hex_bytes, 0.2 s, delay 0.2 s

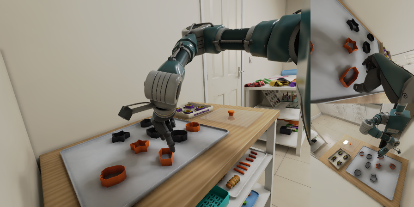R 11 230 449, 21 97 7, -30 -1 95, 46, tips 15 5 124, 15 89 125, 6 43 74, -10 40 66, -22 39 59. Base. Camera 1147, -3 21 98, 99 12 0

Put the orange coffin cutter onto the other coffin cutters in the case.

8088007FF800800800859800800800800800800800800800800800800800800800800800800
